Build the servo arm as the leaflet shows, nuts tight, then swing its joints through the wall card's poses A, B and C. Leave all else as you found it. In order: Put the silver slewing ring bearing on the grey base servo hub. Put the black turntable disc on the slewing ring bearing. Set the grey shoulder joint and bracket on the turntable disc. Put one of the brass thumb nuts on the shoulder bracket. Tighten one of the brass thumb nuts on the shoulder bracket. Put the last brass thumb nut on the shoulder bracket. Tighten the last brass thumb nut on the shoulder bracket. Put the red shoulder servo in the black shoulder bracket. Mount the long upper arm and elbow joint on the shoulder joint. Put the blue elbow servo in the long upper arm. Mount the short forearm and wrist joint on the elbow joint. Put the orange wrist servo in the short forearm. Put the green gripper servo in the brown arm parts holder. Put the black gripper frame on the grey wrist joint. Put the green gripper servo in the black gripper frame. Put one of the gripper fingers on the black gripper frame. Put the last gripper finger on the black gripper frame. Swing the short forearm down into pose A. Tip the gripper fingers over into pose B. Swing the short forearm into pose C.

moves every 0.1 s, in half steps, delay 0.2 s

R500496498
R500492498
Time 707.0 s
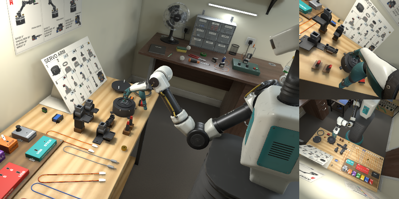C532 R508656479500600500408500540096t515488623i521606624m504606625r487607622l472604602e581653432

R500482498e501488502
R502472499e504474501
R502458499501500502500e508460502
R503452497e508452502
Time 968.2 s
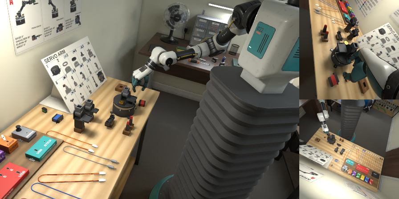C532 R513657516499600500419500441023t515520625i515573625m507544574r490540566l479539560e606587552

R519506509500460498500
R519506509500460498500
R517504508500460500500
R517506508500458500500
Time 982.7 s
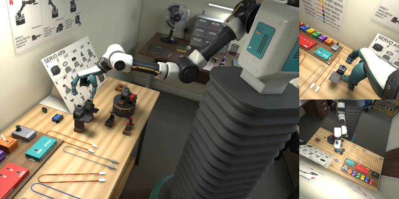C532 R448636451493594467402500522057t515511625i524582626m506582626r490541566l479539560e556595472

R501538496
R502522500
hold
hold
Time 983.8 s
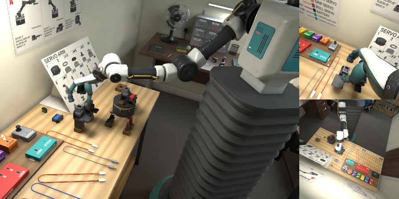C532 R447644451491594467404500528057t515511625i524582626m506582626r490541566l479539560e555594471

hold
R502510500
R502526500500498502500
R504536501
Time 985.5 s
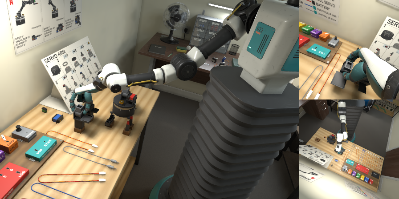C532 R447655451490594467404500527034t515519625i525568627m507569627r490541566l479539560e554593471

Rt503532490i498486495m499485494r500500497
Rt503533489i498484495m499485494l501500497
Rt503534489i498482495m499483494r500500497
Rt503533489r500500497l501501497
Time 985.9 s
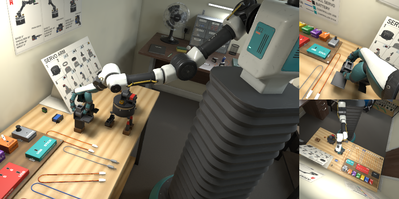C532 R447655451491594467404500527032t515521624i524568626m506569625r490541563l479539558e554593471

hold
Rr500500497l500500498
Rm500483493l500500498
R502488499r500501497l500500498
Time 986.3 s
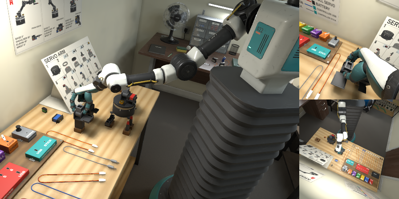C532 R447655451491594467404500527032t515521624i524568626m506568626r490540559l479540554e554593471

R502474499
R502458500l500501498
R505450503
R509442514r499501499
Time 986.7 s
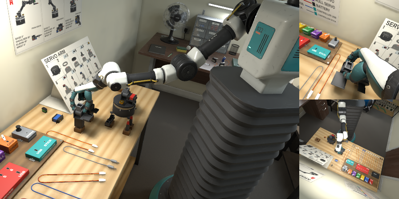C532 R447650451490594467404500527032t515521624i525568626m507568626r490541557l479541552e555594471

R518432529
R536424539500502500500
R556418542
R570418541500502498500
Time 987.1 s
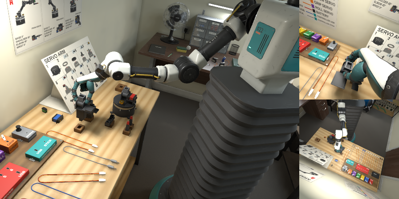C532 R451639456490594467404499527032t515521624i525568626m507568626r490542556l478541551e559598474

R579422541
R582430546t504534488r500501499l500501500
R582438554500502500500
R579444564
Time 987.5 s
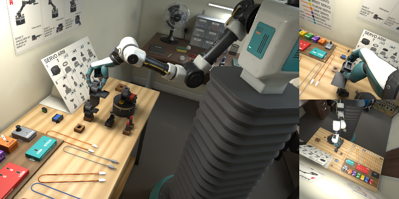C532 R468622466490594467404499529032t515521624i525568626m507568626r490543556l478542551e570606481

R577450574500502498500
R571458583
R569464590500502498500
R563472589t504533489
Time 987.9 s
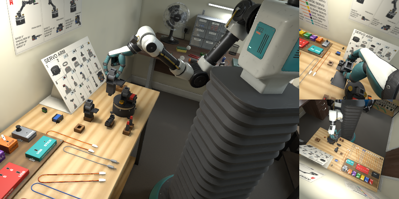C532 R481614479489594468405499530032t515521624i525568626m507568626r490543556l478542551e579610497

R554480583
R544490572
R532504557
R522516536
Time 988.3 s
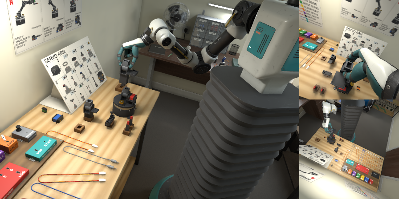C532 R492611496489594468405500531032t516521624i525568626m507568626r490543556l478542551e588602531

R510528517500502500500
R503528503
hold
R499504498
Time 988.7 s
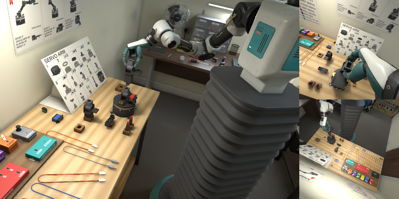C532 R496616501489594468405500532032t516521624i525568626m507568626r490543556l478542551e594595542

hold
hold
hold
hold
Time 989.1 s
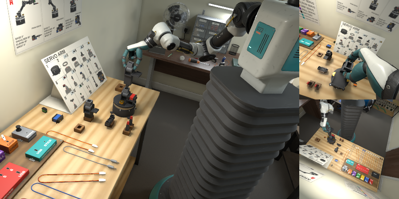C532 R495616501489594468405500532032t516521624i525568626m507568626r490543556l478542551e595596542

R499496496
R498496493
hold
hold
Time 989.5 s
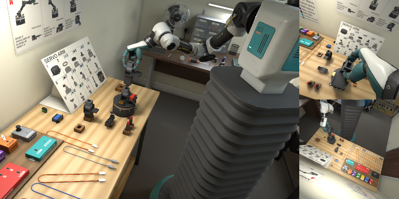C532 R495616501489594468405500532032t516521624i525568626m507568626r490543556l478542551e594596541

R500498498
hold
hold
R499500498
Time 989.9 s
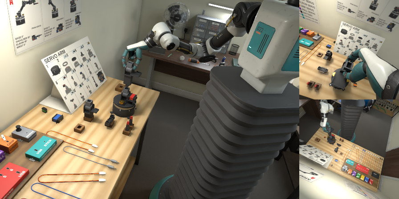C532 R495617501489594468405500532032t516521624i525568626m507568626r490543556l478542551e594596541

R496504499500498500500
R496508499
R498510500
R499510498
R500508498
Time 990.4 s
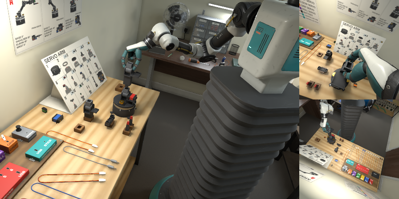C532 R494618501489594468405500531032t516521624i525568626m507568626r490543556l478542551e595597540

R501508496
R500510498
R500510498
R500510498
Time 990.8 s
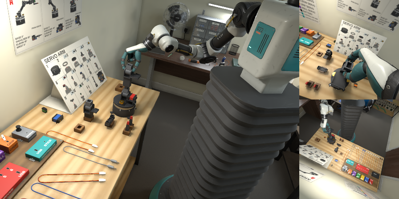C532 R494621501489594468405500531032t516521624i525568626m507568626r490543556l478542551e595598539

R501510496
R499508496
R499508498
R500508498
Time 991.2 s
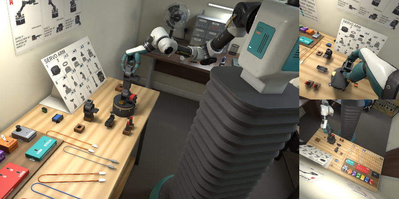C532 R494623501489594468405500531032t516521624i525568626m507568626r490543556l478542551e596599537

R500508498
hold
hold
R499498498500500500500
